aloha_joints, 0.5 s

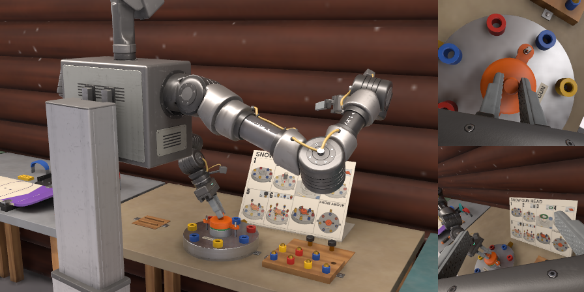R joints -16 68 53 109 -66 38 -105, 434 -473 535, 60 76 -23, 76 -64 -14, 110. L joints 73 9 -118 103 -31 -33 -79, 420 -50 121, 20 -46 -87, -92 -40 0, 21. Torso joints 927. Base. Camera -961 -1136 788, 76 60 -23, 62 -79 -1
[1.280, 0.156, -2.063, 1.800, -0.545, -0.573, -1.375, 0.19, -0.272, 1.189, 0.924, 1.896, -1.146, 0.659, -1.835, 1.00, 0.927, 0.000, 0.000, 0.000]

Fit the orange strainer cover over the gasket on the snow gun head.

[1.308, 0.158, -2.042, 1.840, -0.591, -0.587, -1.313, 0.36, -0.211, 1.199, 0.664, 1.883, -0.975, 0.592, -1.868, 0.94, 0.928, 0.000, 0.000, 0.000]
